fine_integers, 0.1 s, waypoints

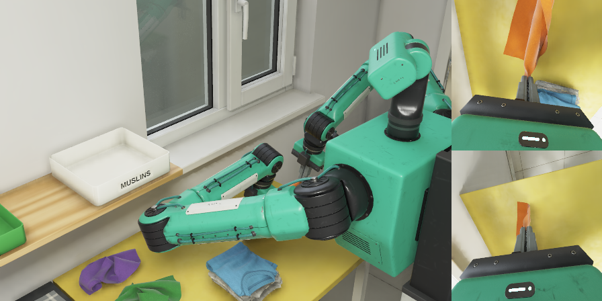R 463 -158 935, 23 2 -97, -97 -6 -23, 2. L 454 81 918, 23 2 -97, -97 -6 -23, 2. Base. Camera -523 1058 1907, 65 -58 -49, -67 -75 0
46267,-15803,93538,-21650,20265,-2323,202,45374,8087,91823,-21506,20279,-2345,200,0,0,0

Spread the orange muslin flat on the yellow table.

44425,-15952,91579,-21593,20217,-2373,0,43773,8004,90119,-21469,20250,-2376,0,-3,0,-4
